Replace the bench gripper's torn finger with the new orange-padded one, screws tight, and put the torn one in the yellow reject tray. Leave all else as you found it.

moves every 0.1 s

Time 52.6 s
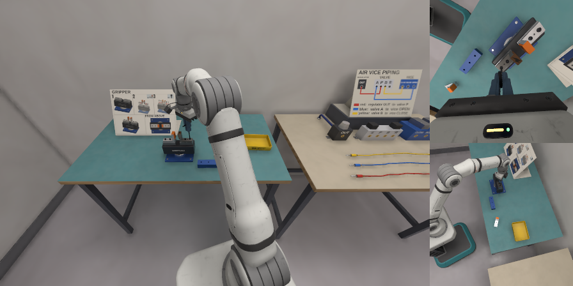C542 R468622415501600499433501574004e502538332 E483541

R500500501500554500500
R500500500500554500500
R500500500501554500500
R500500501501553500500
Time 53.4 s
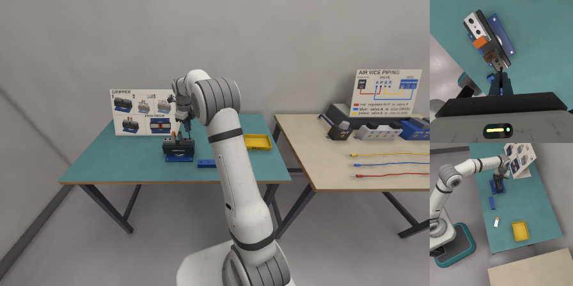C542 R468623415501600499544501590004e501539333 E483541

R500503500
R500501500
hold
R500501500500496500500
R500501500500477500500
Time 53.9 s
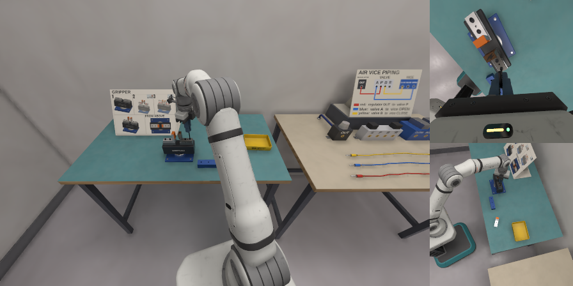C542 R468623415501600499538501593004e501539333 E483541

R500501499500457500500
R500501499500447500500
R500501499500445500500
R500501499500444500500
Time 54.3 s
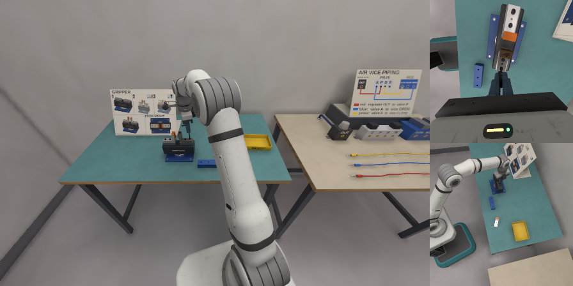C542 R468623415501600499463501593004e501539332 E483541

R500501499500444500500
R501501499500445500500
R501501499499445500500
R501501500499444500500
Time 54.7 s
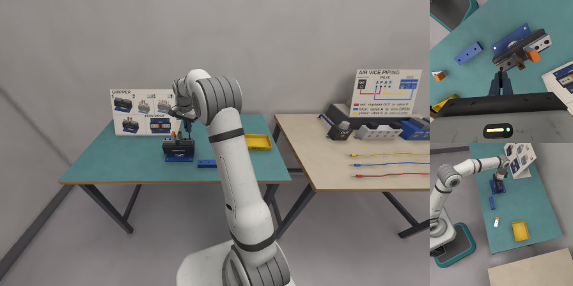C542 R468623414500600499407500536004e502538332 E483541

R501501500500444500500
R501501500500445500500
R501501500500445500500
R501501500500445500500
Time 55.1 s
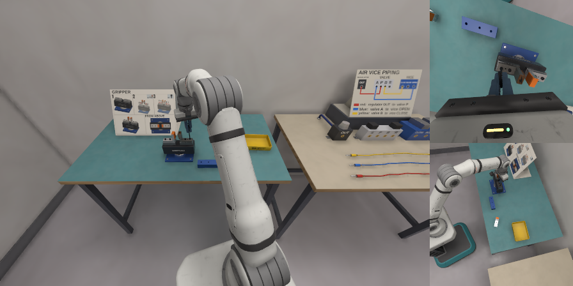C542 R469623414499600499410499456004e502538332 E483541

R501501500500444500500
R501501501500444499500
R501501501500445499500
R501501501500445500500
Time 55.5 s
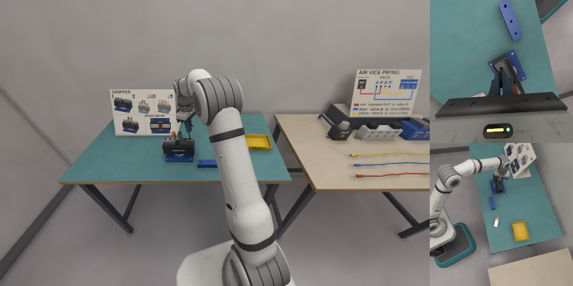C542 R469623415500600499471499404004e502538332 E483541

R500501501500445500500
R500501501500445500500
R500501501500444500500
R500501501500444500500
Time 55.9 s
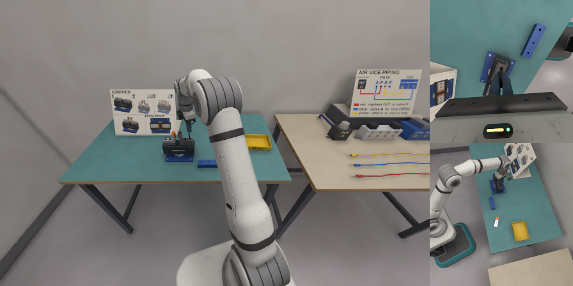C542 R469623415499600499551499414004e502539332 E483541

R499501501500445500500
R499501501500445500500
R499501501500445500500
R499501500500445500500
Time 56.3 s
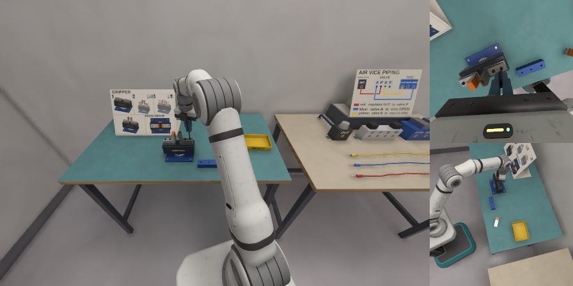C542 R469623416500600498598500478004e502539333 E483541

R499500500500449500500
R500497500500473500500
R500494500500502500500
R501493500501528500500
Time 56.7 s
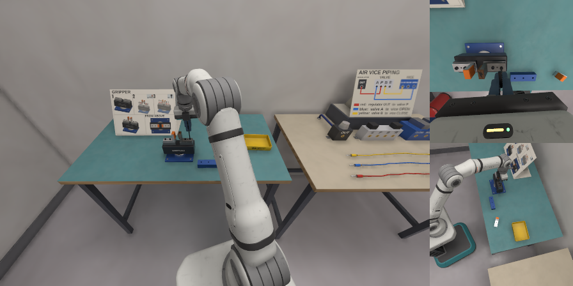C542 R468622415500600498600500502004e502539333 E483541

R501497500501545500500
R501499500500552500500
R501500499500553500500
R501500499500554500500
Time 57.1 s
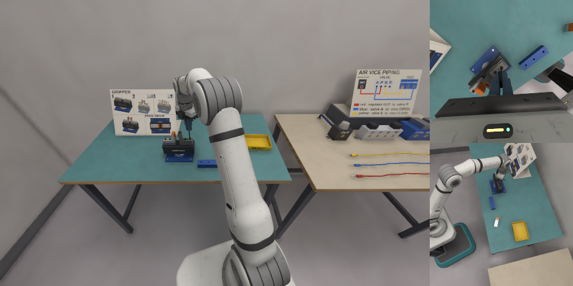C542 R469622415500600499573499432004e502539332 E483541

R501500499500554500500
R501500499500553500500
R501500498500553500500
R500499498500554500500
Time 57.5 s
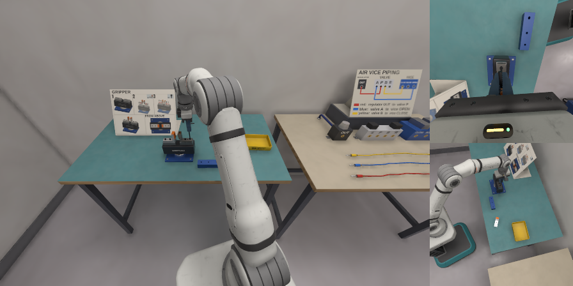C542 R469622415500600499501499400004e502538332 E483541

R500499499500554500500
R499500499500554500500
R499500499500554500500
R499499499500553500500
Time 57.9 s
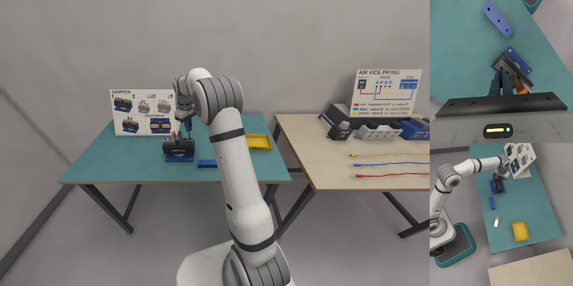C542 R469622414500600499428499430004e502538331 E483541

R499499499501553500500
R499500500501554500500
R499500500500554500500
R499501500500553501500
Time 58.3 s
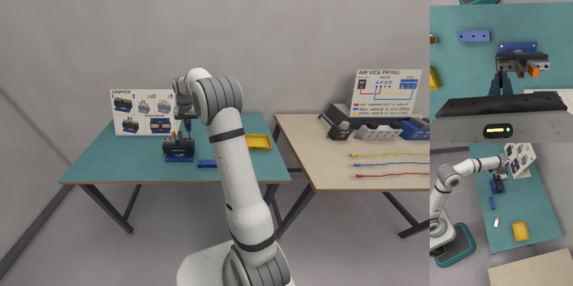C542 R469622414500600499400500493004e502538331 E483541

R499500500500553501500
R499499500500554500500
R499500500500554500500
R499500501500553500500
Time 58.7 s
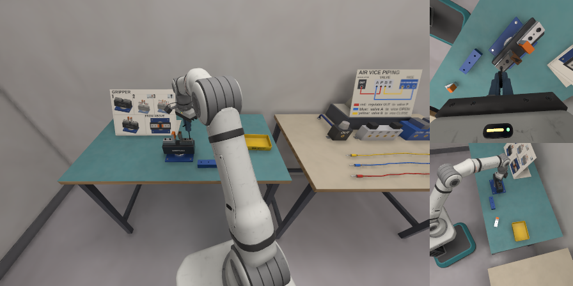C542 R468622414500600499433501574004e502538331 E483541

R500499501500553500500
R500500501500554500500
R500500500500554500500
R500500500500554500500
